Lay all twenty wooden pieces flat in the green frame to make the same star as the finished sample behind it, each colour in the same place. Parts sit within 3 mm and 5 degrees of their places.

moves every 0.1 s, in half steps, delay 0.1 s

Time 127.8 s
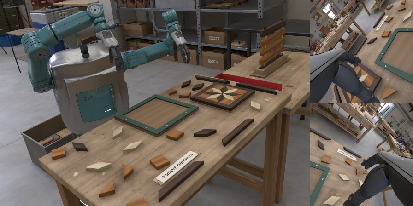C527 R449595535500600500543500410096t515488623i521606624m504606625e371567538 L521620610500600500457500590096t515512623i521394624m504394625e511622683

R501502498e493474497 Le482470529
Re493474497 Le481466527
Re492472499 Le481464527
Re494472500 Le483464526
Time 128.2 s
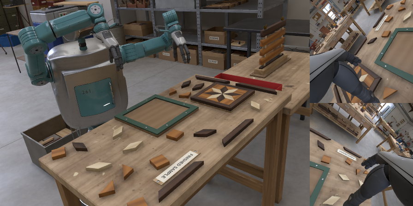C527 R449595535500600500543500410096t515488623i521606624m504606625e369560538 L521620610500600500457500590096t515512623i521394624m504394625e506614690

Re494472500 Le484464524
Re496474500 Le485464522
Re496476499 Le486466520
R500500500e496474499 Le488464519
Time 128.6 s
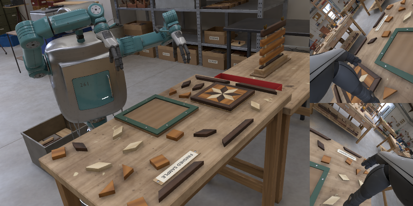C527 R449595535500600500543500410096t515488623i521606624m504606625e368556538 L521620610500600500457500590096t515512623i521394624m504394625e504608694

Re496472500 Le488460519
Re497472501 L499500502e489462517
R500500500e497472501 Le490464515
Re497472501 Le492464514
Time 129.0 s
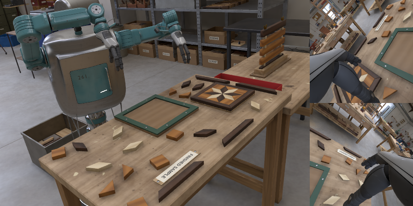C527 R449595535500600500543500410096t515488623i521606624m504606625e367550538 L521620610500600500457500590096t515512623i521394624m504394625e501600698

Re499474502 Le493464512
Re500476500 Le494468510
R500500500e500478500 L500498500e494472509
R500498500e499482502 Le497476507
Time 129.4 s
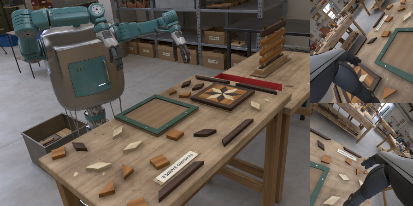C527 R449595535500600500543500410096t515488623i521606624m504606625e367543538 L521620610500600500457500590096t515512623i521394624m504394625e500591701

Re499486502 Le498482506
Re500488500 Le499486504
hold
R499498502e500492500 Le499492502
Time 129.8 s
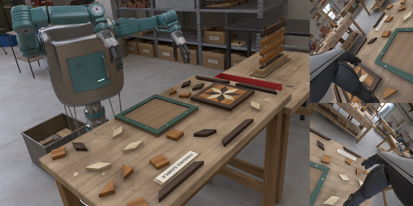C527 R449595535500600500543500410096t515488623i521606624m504606625e367541538 L521620610500600500457500590096t515512623i521394624m504394625e499588702

L500498500
hold
hold
hold
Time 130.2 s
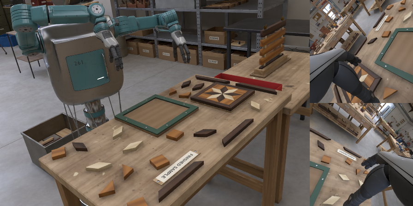C527 R449595535500600500543500410096t515488623i521606624m504606625e367540538 L521620610500600500457500590096t515512623i521394624m504394625e499587702

hold
Le500510500
Le502532490
Le501546486
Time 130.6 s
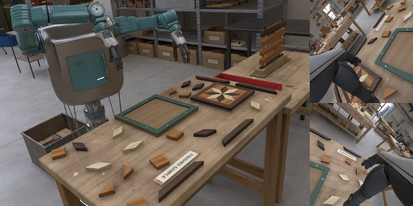C527 R449594535500600500543500410096t515488623i521606624m504606625e367540538 L521620610500600500457500590096t515512623i521394624m504394625e499590701

Le501542486
Le501542486
Le502546479
Le501548477
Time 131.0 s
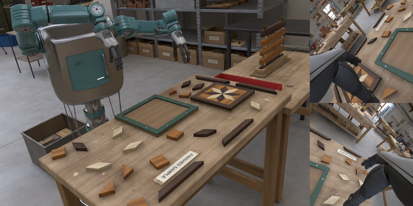C527 R449594535500600500543500410096t515488623i521606624m504606625e367540538 L521620610500600500457500590096t515512623i521394624m504394625e500600698

Le500544478
Le499544476
L500500500e499546471
Le498548467
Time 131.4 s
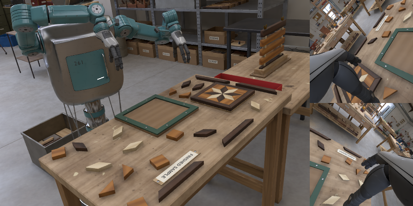C527 R449594535500600500543500410096t515488623i521606624m504606625e367540538 L521620610500600500457500590096t515512623i521394624m504394625e499610692

Le498548462
Le497548458
Le496548455
Lm500501500e496546451
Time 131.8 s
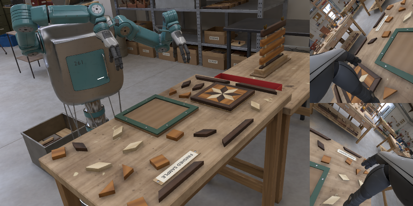C527 R449594535500600500543500410096t515488623i521606624m504606625e367540538 L521620610500600500457500590096t515512623i521394624m504394625e499620684

R496508488t500506501i500494501m500494500 L496500488500508500500t500494501i500506501m500506500
R487522467t500511501i500489501m500488500 L492500471500518500500t500489501i500511501m500512500e516486491
R474544436t500511501i500488501m500488500 L488500444500536500500t500489501i500512501m500512500e535458494
R461566405t500512500i500488500m500488500 L481500413500556500500t500488500i500512500m500512500e552444473
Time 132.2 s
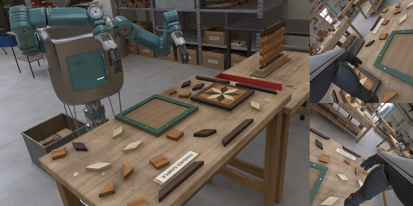C527 R446599528500600500543500410083t515498624i521595626m504596625e364543535 L519620604500600500470500596082t515502624i521405626m504404625e502619679

R455578387t500512500i500489500m500488500 L476506398500564500500t500488500i500511500m500512500
R457578388t500512500i500489500m500488500 L476516398500564500500t500488500i500511500m500512500
R458574395t500513500i500489500m500488500 L478530405497562501500t500488500i500511500m500512500
R459570397t500511500i500489500m500489500 L483548409497560501500t500489500i500511500m500511500e527488427
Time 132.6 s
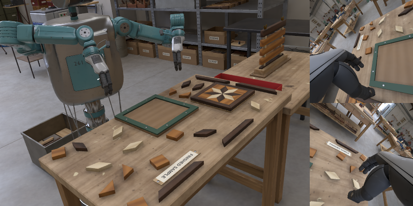C527 R437615505500600500543500410055t515512624i521581626m504582625e354554527 L514624583500600501516499599055t515489624i521419626m504419625e514606670

R459570397t500502500i500499500m500499500 L481562406497560501500t500498500i500501500m500501500e508532400
R456576390i500498500m500499500 L478574399497564501500i500502500m500501500e492554376
R453582382t500503500i500498500m500497500 L474580393498568499500t500497500i500502500m500502500
R451584379t500504500i500496500 L473584390498570499500t500496500i500504500m500504500
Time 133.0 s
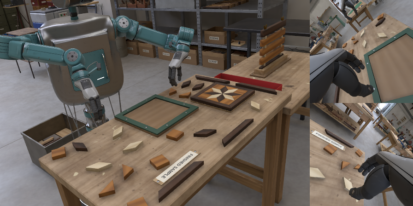C527 R429629485500600501543501410048t515515625i521577626m504578625e349563524 L511636565499600501554500584048t515485625i521423626m504422625e514611652

R454584383t500505500 L475582391498570499500t500495500
R464584406t500504499i500496499 L479582403498562499500i500504500
R476582436t500501500i500499500 L484578422499550497500i500501500
R489578470 L490562455499530497500
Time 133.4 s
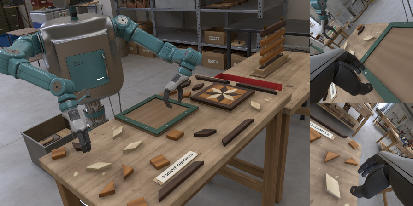C527 R420648463500600501543501410038t515521624i521573625m504574625e350577522 L506654543499600501587501550039t515481625i521427626m504426625e506615620

R497572490 L496540483499512497500
R504550501i500501500 L501520498i500499500
R502526501
R503510499
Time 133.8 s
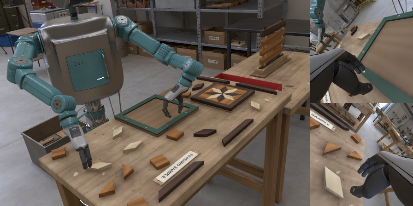C527 R420660460500600500543500410039t515520624i521573626m504574625e354587523 L505661539500600500591500541039t515480625i521427626m504426625e501613610

hold
hold
hold
hold
B502504503
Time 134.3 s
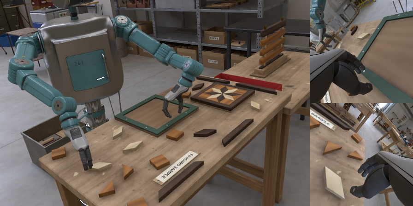C527 R420661460500600500543500410039t515520624i521574626m504574625e354588524 L505661539500600500591500541039t515480625i521426626m504426625e501614610

B504513508
R502500501 B508523513
B511532519
B514540524
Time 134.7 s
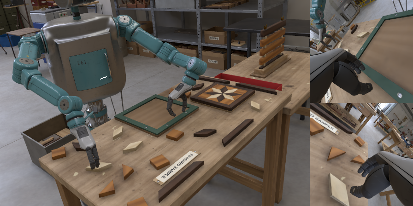C527 R429661462500600500545500411039t515520624i521574626m504574625e362588523 L512661542501600500590499543039t515480625i521426626m504426625e507614613

B516548528
B517554531
B519558534
B520561536
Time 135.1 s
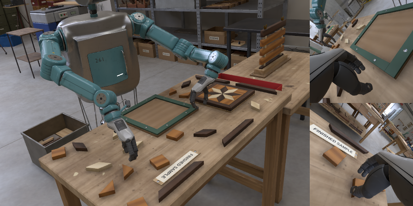C527 R470661470500600500553500415039t515520624i521574626m504574625e403588526 L546661559500600500585500552039t515480625i521426626m504426625e537614631

B520563538
B520563538
B519561536
B518557534
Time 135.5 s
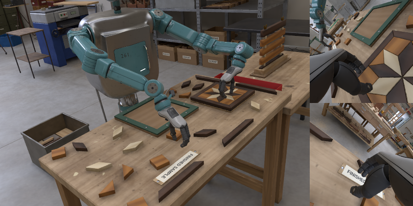C527 R512661484500600500562500421039t515520624i521574626m504574625e435588531 L578661579500600500580500561039t515480625i521426626m504426625e559614648

B517553532
B516547528
B514540524
B511532519
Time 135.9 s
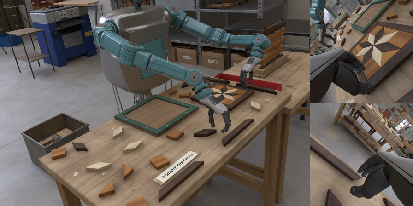C527 R555661502500600500570500428039t515520624i521574626m504574625e476588542 L611661605500600500573500569039t515480625i521426626m504426625e586614672

B508523514
B504513508
hold
hold
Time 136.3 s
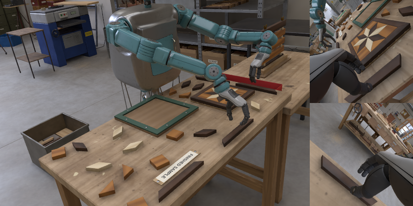C527 R570661510500600500572500431039t515520624i521574626m504574625e485588545 L621662614500600500570500571039t515480625i521426626m504426625e592614679

hold
hold
hold
hold
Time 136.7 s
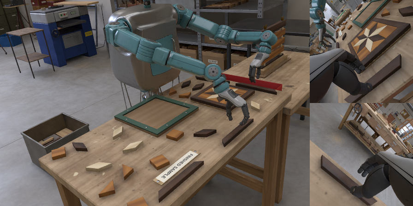C527 R569661510500600500572500431039t515520624i521574626m504574625e485588545 L620661614500600500570500571039t515480625i521426626m504426625e591614679

hold
R501508496 L502508494
R502518494 L506518491
R502530494 L505530493500502500500
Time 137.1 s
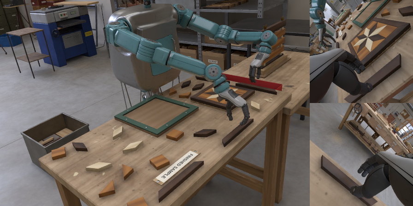C527 R569662509500600500572500431039t515520624i521574626m504574625e485588546 L620662613500600500570500571039t515480625i521426626m504426625e591613678

R501536496 L501536498
R500538500 L500538500
R500534500 L500536500
R500524500 L500524500
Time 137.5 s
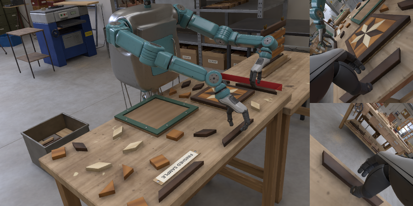C527 R569669509500600500572500431039t515520624i521574626m504574625e488594548 L621669612500600500571500571039t515480625i521426626m504426625e590614675

R500512500 L500512500
hold
hold
hold
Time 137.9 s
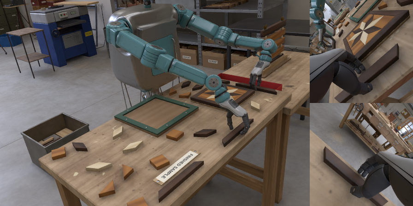C527 R569672509500600500572500431039t515520624i521574626m504574625e489596550 L621672612500600500571500571039t515480625i521426626m504426625e589614673

R500502500
R500504500
R500506500
hold
R500502500
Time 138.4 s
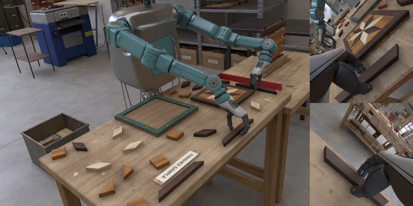C527 R569673509500600500572500431039t515520624i521574626m504574625e489597550 L621672612500600500571500571039t515480625i521426626m504426625e589614673

R500504500
hold
R500504500
hold
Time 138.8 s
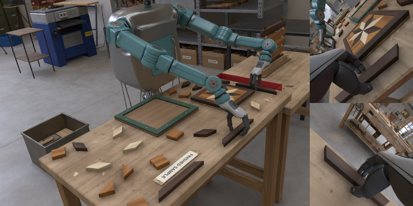C527 R569674509500600500572500431039t515520624i521574626m504574625e489597550 L621672612500600500571500571039t515480625i521426626m504426625e589614673

R500504500
R500504500
hold
R500504500
R500506500
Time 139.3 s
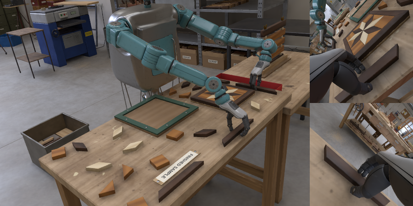C527 R569674509500600500572500431039t515520624i521574625m504574625e489598551 L621672613500600500571500571039t515480625i521426626m504426625e589614673

R500500500
hold
hold
hold
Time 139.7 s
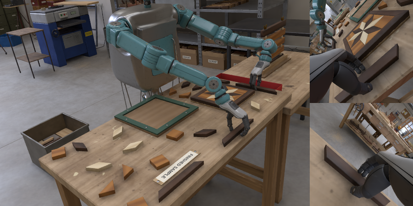C527 R569674509500600500572500431039t515520624i521574625m504574625e489598551 L621672612500600500571500571039t515480625i521426626m504426625e589614673

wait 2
R500494500
R499490502
R500492500
hold
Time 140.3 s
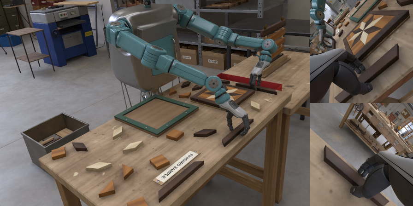C527 R569673509500600500572500431039t515520624i521574625m504574625e489596550 L621672612500600500571500571039t515480625i521426626m504426625e589614673

hold
hold
R500500500500502500500t500506500i500494500m500494500 Lt500494500i500507500m500506500
Rt500512500i500488500m500489500 Lt500489500i500512500m500511500
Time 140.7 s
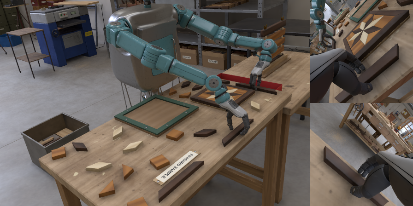C527 R569673509500600500572500431037t515521625i521573626m504573625e489597550 L621672612500600500571500571037t515479625i521428626m504427625e589614673

Rt500512500i500488500m500488500 Lt500488500i500512500m500512500
Rt500503499i500498499m500499499 Lt500496499i500503499m500501499
Rt501505498i500498499m500500499 Lt500494498i500504498m500500499
Rt501510497i500496498m500500498 Lt501489496i500506497m500501498
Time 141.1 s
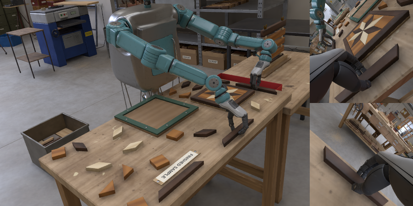C527 R569673509500600500572500430024t515527625i521565625m504566625e489596550 L621672612500600500571500571023t515473625i521435626m504434625e589614673

Rt501509498m500498499 Lt501490497
Rt500508498i500493498m500496499 Lt501491498i499507498m500503499
hold
R500496500t500508498 L500496500
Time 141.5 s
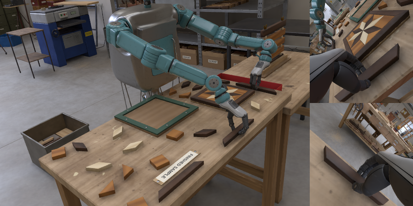C527 R569673509500600500572500430022t515529624i521565625m504566625e489597550 L621672612500600500571500571021t515471624i521435625m504434625e589614673

R500482500 L500482500
R499462504500498500500 L496464500
R492440520500492500500 L476440506500498500500
R487430544500484500500 L450426512500494500500
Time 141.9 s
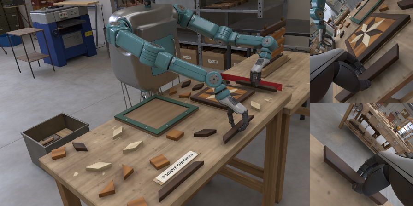C527 R569666510500600500574500432022t515529624i522565625m504565625e485590546 L619665613500600501570499571021t515471624i521435625m504434625e590615678

R477442575500476500500 L421432520500490500500
R471464598500468500500 L399450526499490502500
R466484611502462501500 L387470528499488502500
R464494621502458501500 L383486529499488502500
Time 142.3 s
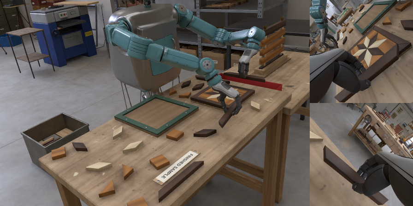C527 R564657526500600499585499447021t515529624i522565625m504565625e477582540 L603654617501600500565499576021t515471624i521435625m504434625e589621691

R462500627502458501500 L402496523499490502500
R463500630502456501500 L434500514499494502500
R464502628502456501500 L467500506499496502500
R464502628502456501500 L488500502
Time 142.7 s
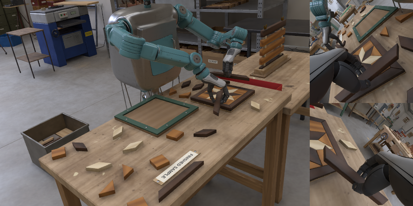C527 R555656556501600500598499479021t515529624i522565625m504565625e468579536 L584653621501600500560499580021t515471624i521435625m504434625e584627704

R462502627502456501500e506496502
R462502627501456503500
R462500627499458502500
R465500626500458500500
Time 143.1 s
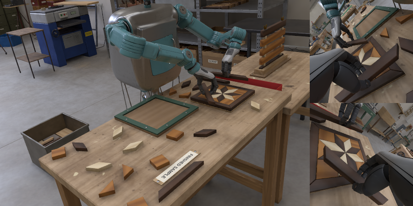C527 R548657579500600500600500507021t515529624i522565625m504565625e470579537 L584653621500600500560500580021t515471624i521435625m504434625e584627704

R469504608502462501500
R475512585502470501500
R484516552502482501500
R494516521
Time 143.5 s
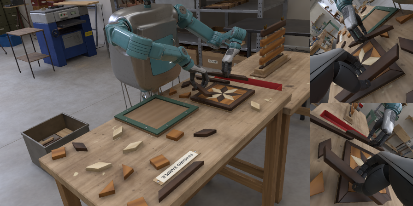C527 R541658600500600500595500531021t515529624i522565625m504565625e476581539 L584653621500600500560500580021t515471624i521435625m504434625e584627704

R500510504
hold
hold
Rt502509498i499494499
B499496502
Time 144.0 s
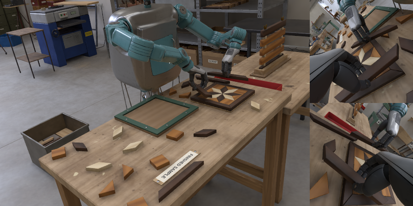C527 R541660602500600500595500533021t515529624i522565625m504565625e477583540 L584653621500600500560500580021t515471624i521435625m504434625e584627704

B495487508
B491476516
B488465523
R496500499 B485456529
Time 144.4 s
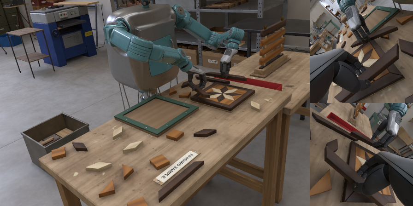C527 R538660601500600500594500535021t516529624i521565625m504565625e475583538 L580654622500600500558500582021t515471624i521435625m504434625e578627704

B482448533
B480443536
B480441538
B480441539
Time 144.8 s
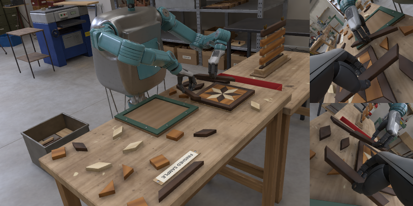C527 R523660596500600500590500544021t516529624i521565625m504565625e466583527 L563654621500600500549500587021t515471624i521435625m504434625e552627703

Rt500509498i500494498 B481442538
B482446535
B484453531
B487462525
